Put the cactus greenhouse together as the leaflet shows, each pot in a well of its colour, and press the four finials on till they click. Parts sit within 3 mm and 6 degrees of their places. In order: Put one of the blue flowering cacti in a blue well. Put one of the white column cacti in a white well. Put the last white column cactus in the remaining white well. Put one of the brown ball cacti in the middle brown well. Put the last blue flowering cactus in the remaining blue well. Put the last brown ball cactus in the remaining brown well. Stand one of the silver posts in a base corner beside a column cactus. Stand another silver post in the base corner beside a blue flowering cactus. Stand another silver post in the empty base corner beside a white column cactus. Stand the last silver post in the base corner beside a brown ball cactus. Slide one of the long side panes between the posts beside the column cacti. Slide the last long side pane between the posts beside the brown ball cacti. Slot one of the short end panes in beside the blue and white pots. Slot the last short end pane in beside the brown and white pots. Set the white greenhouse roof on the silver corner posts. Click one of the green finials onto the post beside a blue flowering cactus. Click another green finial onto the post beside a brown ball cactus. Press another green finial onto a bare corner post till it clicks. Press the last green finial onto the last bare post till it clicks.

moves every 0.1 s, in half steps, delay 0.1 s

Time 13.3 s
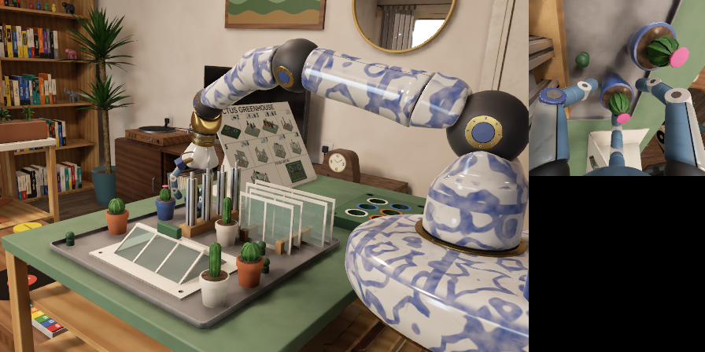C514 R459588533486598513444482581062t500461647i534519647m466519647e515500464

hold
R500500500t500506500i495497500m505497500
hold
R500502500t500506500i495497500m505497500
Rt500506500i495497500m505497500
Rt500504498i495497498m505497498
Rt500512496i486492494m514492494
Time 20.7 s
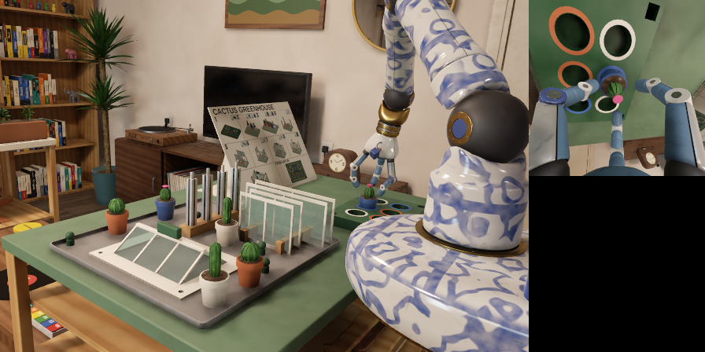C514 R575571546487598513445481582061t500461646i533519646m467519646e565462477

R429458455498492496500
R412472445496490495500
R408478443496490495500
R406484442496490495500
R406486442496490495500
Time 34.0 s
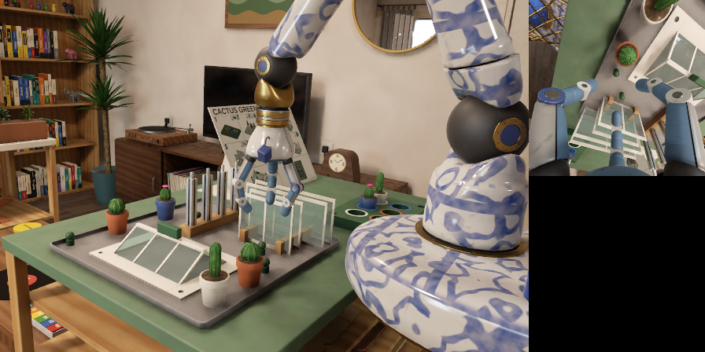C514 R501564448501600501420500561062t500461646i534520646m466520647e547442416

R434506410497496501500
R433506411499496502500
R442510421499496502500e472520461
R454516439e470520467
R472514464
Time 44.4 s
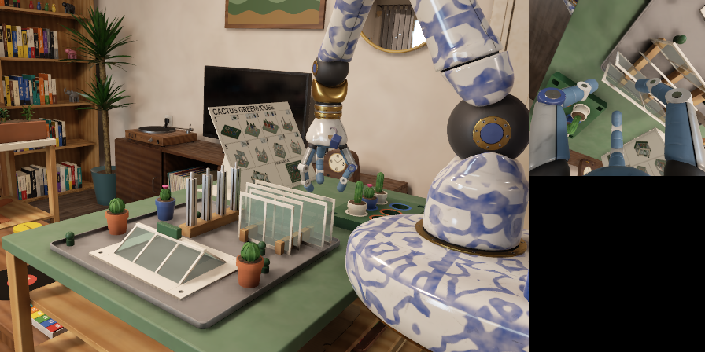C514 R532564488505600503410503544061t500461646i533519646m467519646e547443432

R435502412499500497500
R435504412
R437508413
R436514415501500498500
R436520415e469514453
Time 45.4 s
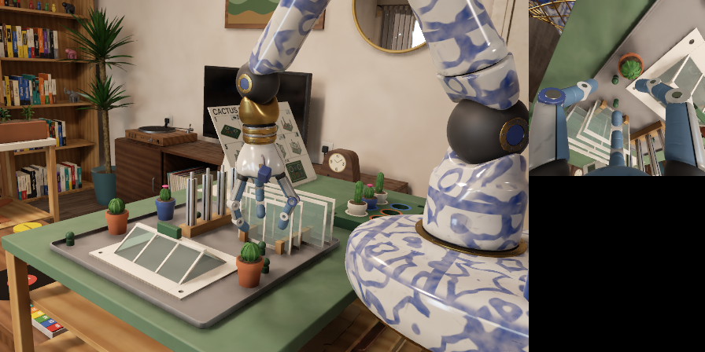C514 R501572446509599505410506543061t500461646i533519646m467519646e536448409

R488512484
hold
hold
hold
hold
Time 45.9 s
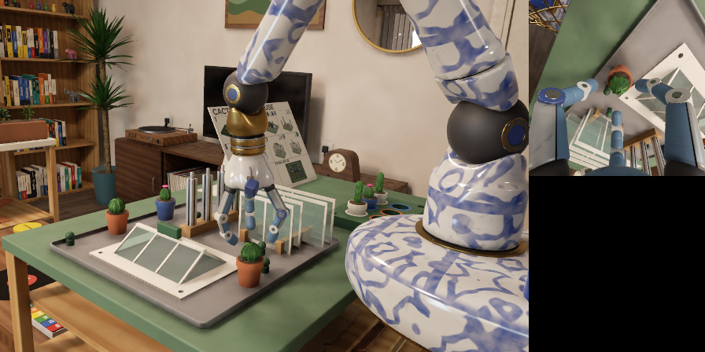C514 R498574443509599505410506543061t500461646i533519646m467519646e534449408

R499518502
R498536503498498499500
R498546503
R499548502
R502540501
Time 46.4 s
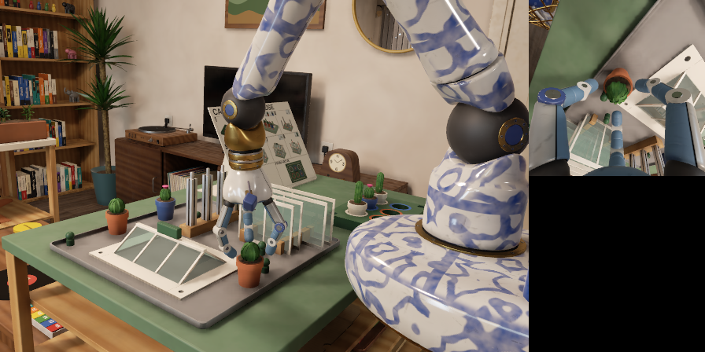C514 R498583443510599504410507542061t500461646i533519646m467519646e528454410

R500528500
hold
R500504500
hold
hold
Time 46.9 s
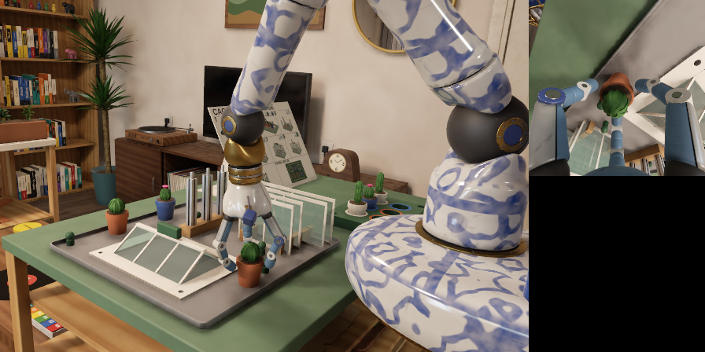C514 R498587443510599504410507542061t500461646i533519646m467519646e525456411

Rt500502500i498499500m502499500
R500500500t500507500i496498500m504498500
Rt500510500
Rt500504500i496498500m504498500
Rt500499500i497498500m504498500
R500500500i497498500m504498500
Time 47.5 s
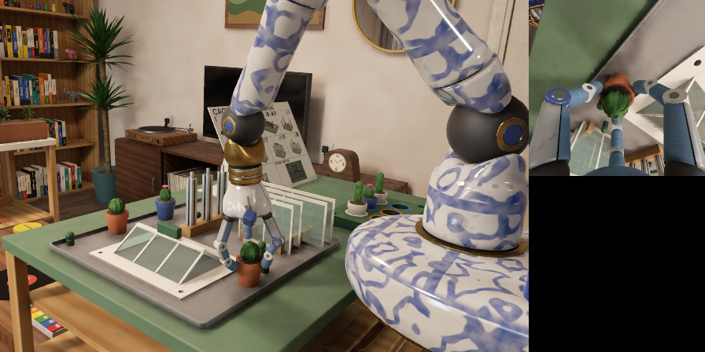C514 R498587443510599504410507542050t500468646i529517646m471517646e525456411

Rt500501500i500499500m500499500
R502496501t500512497i486492495m513492495
R510476510t500523492i473485487m526485487
R520454521t500529486i465480479m534481479
R538440538t500526488i469482482m531482482e547462506
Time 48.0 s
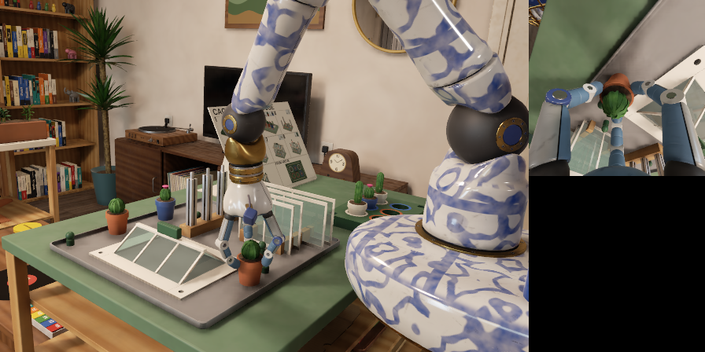C514 R499584445509599504410507542044t500470646i526515646m475515646e529453412

R551436552t500523490i472483484m528484484
R558436560t500521491i474484486m526485486
R560436564501502498500t500519492i475485487m524485487
R562436565i476486488m523486488
R565440564t500518493
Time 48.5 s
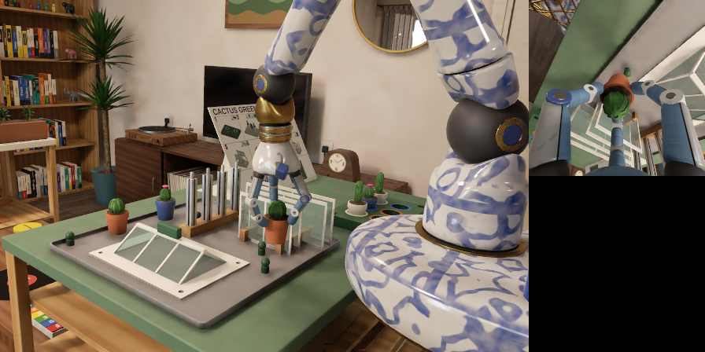C514 R513567459509600504410506543043t500470646i526515646m475515646e545442417

R567448568i477486488
R570456572
R570466575i477487489m523487489
R574474577503502499500
R575482579
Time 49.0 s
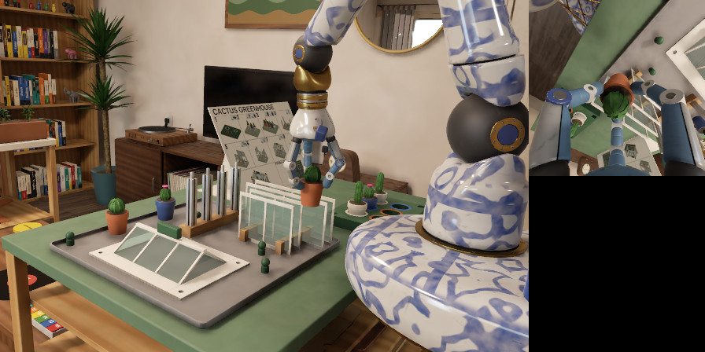C514 R531556477509600504410506543043t500470646i526515646m475515646e558438424

R575490579e494506527
R575496579
R575500579
R577506579
R576512578
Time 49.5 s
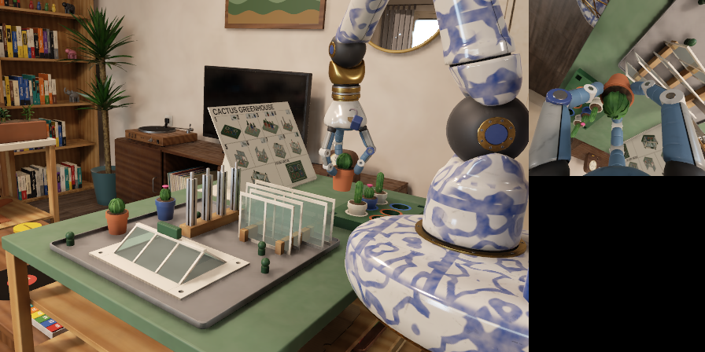C514 R551554497508600504410506544043t500470646i526515646m475515646e556440434

R574518577
R572524576501502498500
R572530576
R570536575
R570542572503500499500
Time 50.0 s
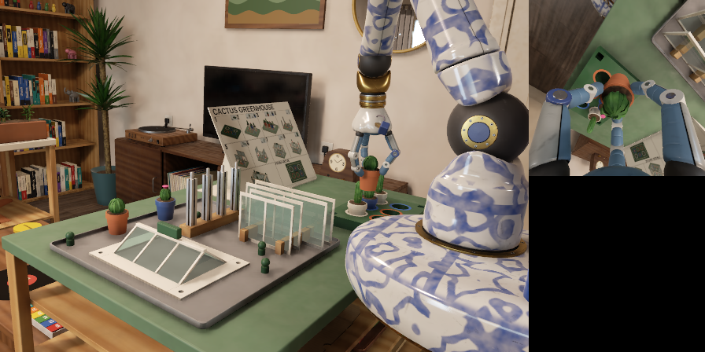C514 R570560517509600504411506544043t500470646i526515646m475515646e554449454

R567548568e508546578
R565550567
R561548562
R548546548
R532542532
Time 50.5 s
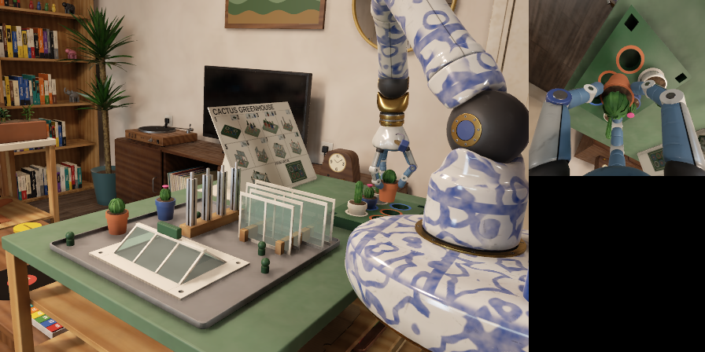C514 R587573535509600504411507544043t500470646i526515646m475515646e558461474

R513526517
hold
hold
hold
R500500500
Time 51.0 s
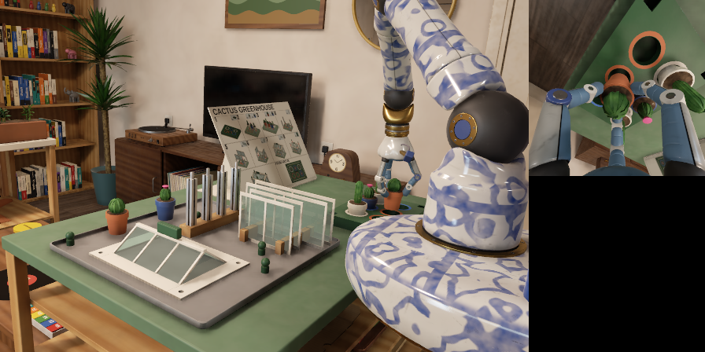C514 R590578538509599505411506544044t500470646i526515646m475515646e560464477

hold
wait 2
R500512500
R500526500
R500532500
R500532500
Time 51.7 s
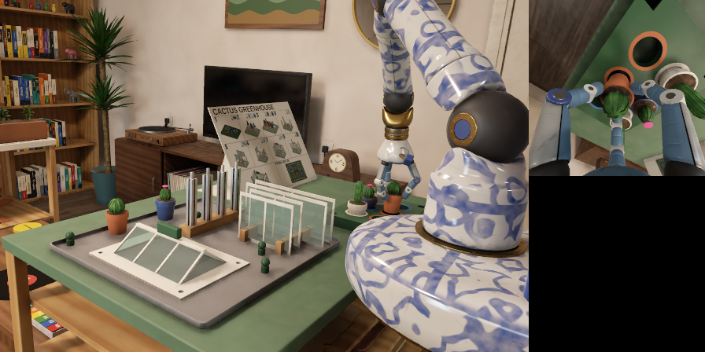C514 R590582538509599505411506544044t500470646i526515646m475515646e560466479

R500526500
R500518500
R501508498
hold
R500502500
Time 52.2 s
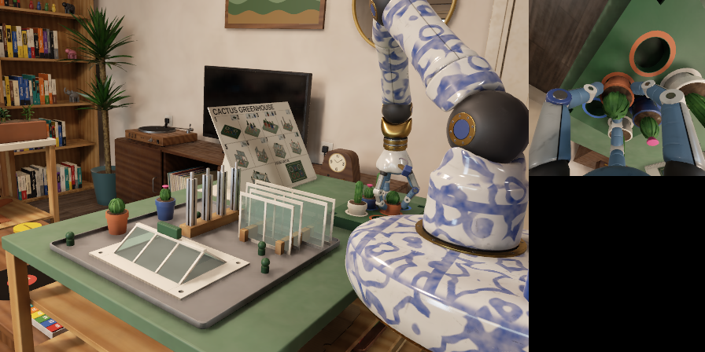C514 R590586538509599505411506544044t500470646i526515646m475515646e560468481

hold
Rt500513496i483490493m517491493
Rt500504499i494496498m506497498
Rt500499500i501500500m499500500
Rt500499500i501501500m499501500
Rt500499500i501501500m499501500
R500500500t500498500i502501500m499501500
Rt500497500i502501500m498501500
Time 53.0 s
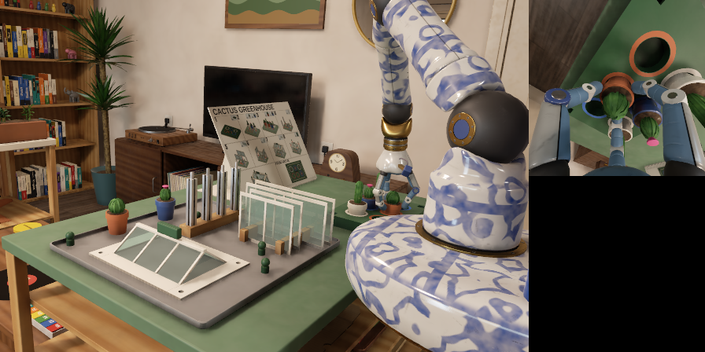C514 R590587538509599505411506544049t500467646i528517646m472516646e560468481

R500494500
R500472500t500496500i504502500m496502500
R500446500t500496500m496502500
R501420498e492464466
R498406499
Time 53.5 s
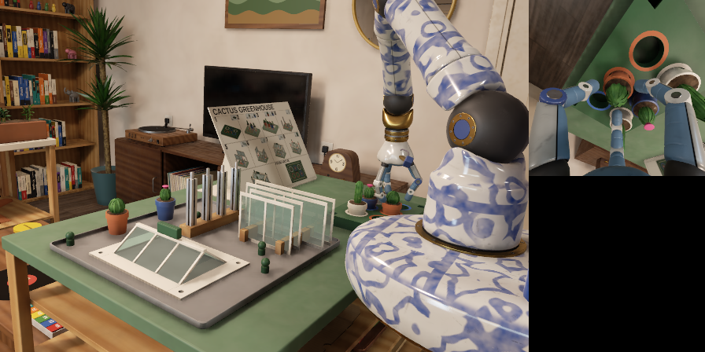C514 R590576538509599505411506544059t500462646i533519646m468519646e560463476

R494396499i501501500m499501500
R485394498500502500500
R455412495501504503500
R423438490502506504500
R400466489502506504500
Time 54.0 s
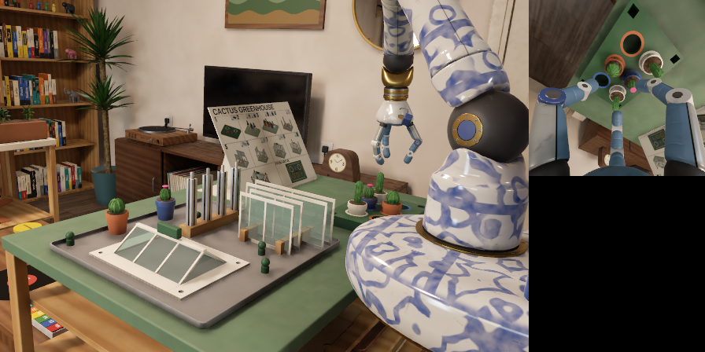C514 R581553537508599506412504547061t500461646i533520646m467520646e557452463

R391488489501506505500
R387500488503506506500e460500473
R387500488503506506500e459502472
R386500486503506506500e462504474
R388500487503508506500e464506477
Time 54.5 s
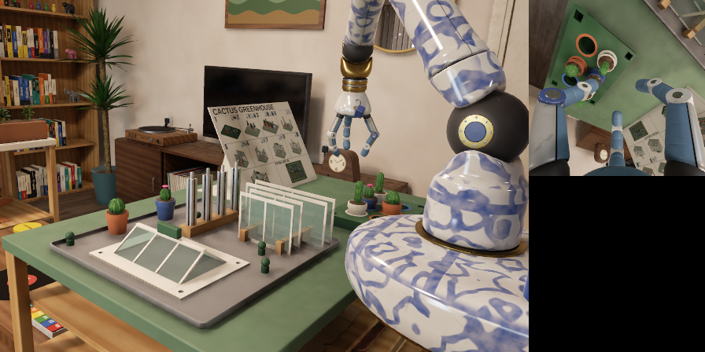C514 R551551533504599509415498552061t500461646i533520646m467520646e547452455

R390500488505508507500e464508477
R388500487505506507500
R388500487502506508500
R390500488502506508500
R388500487505506507500
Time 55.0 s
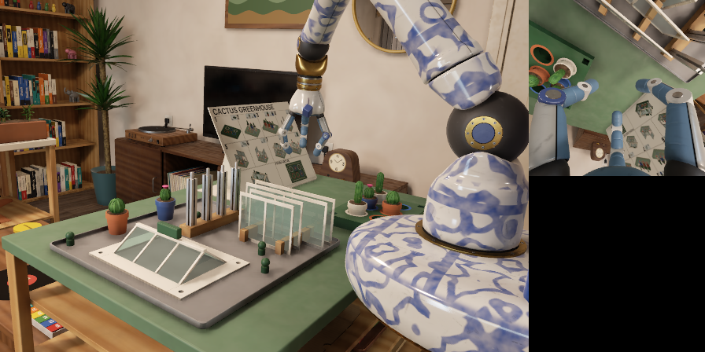C514 R521551530499599512419492557061t500461646i533520646m467520646e537455450

R388500487505506507500
R388500487502506508500
R390500488502506508500
R388500487505508507500
R388498487505508507500e456538489
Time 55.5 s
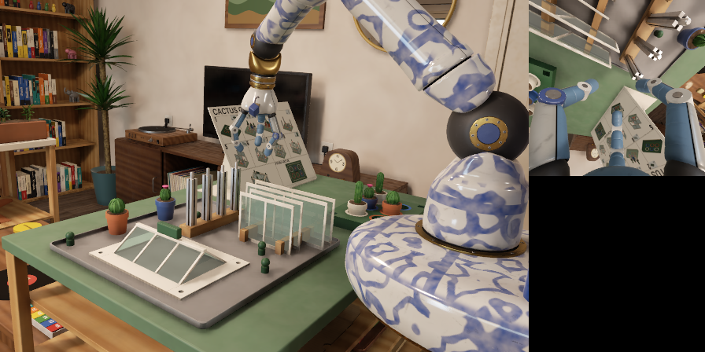C514 R488551527494598517424485563061t500461646i533520646m467520646e527463447

R388500487504506509500e457542491
R390500488504506509500
R390500488502506508500
R390502488502506508500
R391508489504506509500
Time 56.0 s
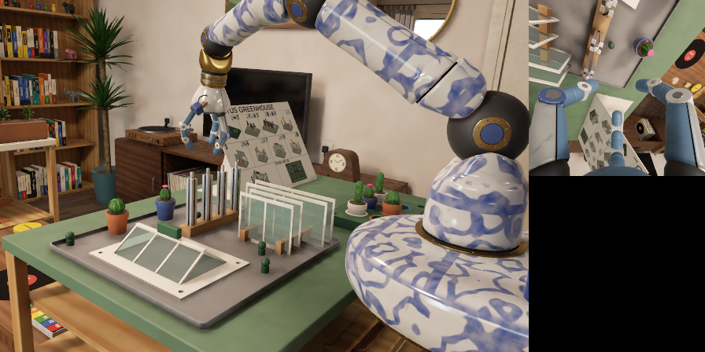C514 R461551524490598519428479567061t500461646i533520646m467520646e516476448

R398520490505506507500
R423552493503504506500
R455584498501502505500
R481586501
R495570501
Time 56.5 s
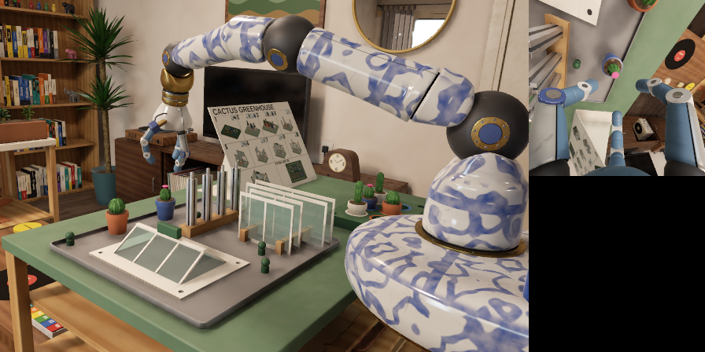C514 R444566522487597522432475569061t500462646i533520646m467520646e510494452

R502540501
hold
hold
hold
hold
hold
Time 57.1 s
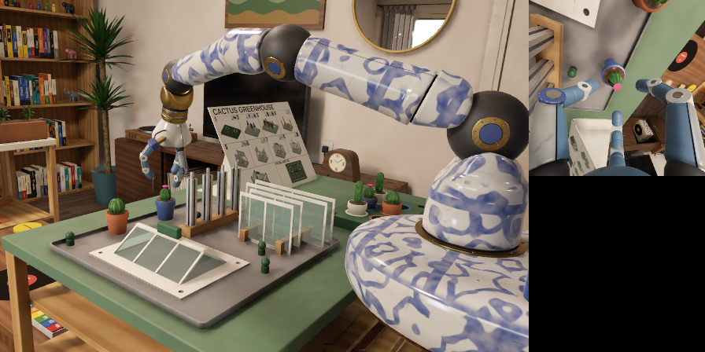C514 R444571522486597522431475568061t500462646i533520646m467520646e509495452

hold
R502500501
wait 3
R495522504
R491546508
R493564508
R498566503
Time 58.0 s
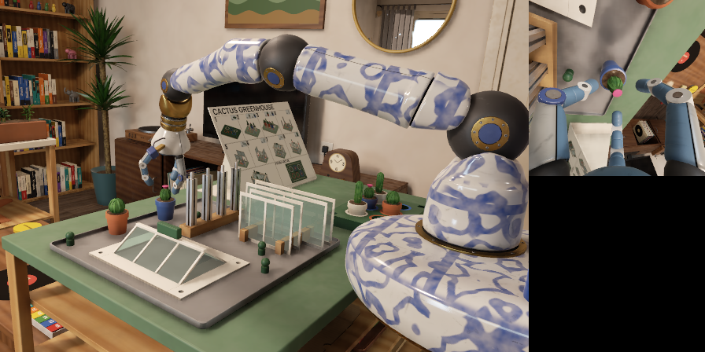C514 R443580523486597522431475568061t500462646i533520646m467520646e509502454

R500554500
R500538500
R500518500
R500506500
hold
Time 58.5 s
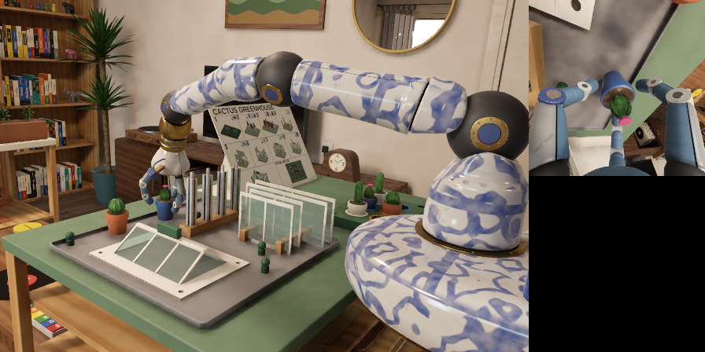C514 R443588523486597522431475568061t500462646i533520646m467520646e508506455

hold
Rt500502500i499499500m502499500
R500500500t500507500i494496500m506496500
Rt500502500i497498500m503498500
Rt500512497i485491495m515491495
Rt500503500i498499500m502499500
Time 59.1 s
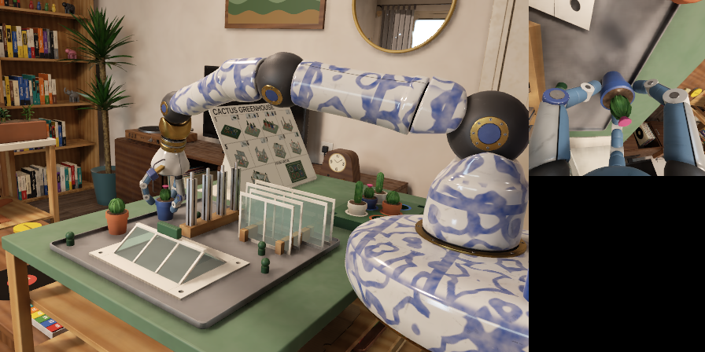C514 R443589523486597522431475568048t500467646i528516645m473516645e508507455

Rt500498501i502501501m499500501
Rt500510497i488492496m511493496
Rt500522492i473484487m526485487
Rt500529487i465480479m534481479
R500494500m533482480
